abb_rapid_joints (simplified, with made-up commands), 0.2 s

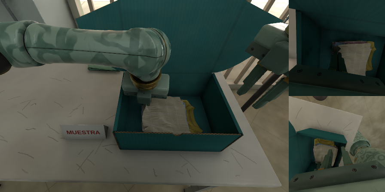R joints 138 59 -96 128 -98 115 98, 392 -220 202, -3 8 -100, -91 -41 0, 28. L joints 110 14 -92 109 115 -106 121, 477 -7 74, 21 -3 -98, -13 -99 0, 2. Torso joints 186. Base. Head 0 50. Camera 215 0 413, 64 0 -77, 0 -100 0
T_ROB_R: MoveAbsJ [138.4,59.0,-95.7,127.8,-97.7,114.6,97.7], v10, fine, tool0;
T_ROB_R: g_MoveTo 27.9;
T_ROB_L: MoveAbsJ [110.2,13.9,-91.5,108.6,115.3,-106.1,121.3], v10, fine, tool0;
T_ROB_L: g_MoveTo 1.9;
Set_torso [186.0];
Set_base [0.0,0.0,0.0];
Set_head [0.0,49.9];

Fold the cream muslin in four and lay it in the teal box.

T_ROB_L: MoveAbsJ [110.1,13.9,-91.5,108.9,115.3,-106.1,121.0], v10, fine, tool0;
T_ROB_L: g_MoveTo 0.5;
Set_base [0.0,-0.1,0.0];
Set_head [0.1,49.8];
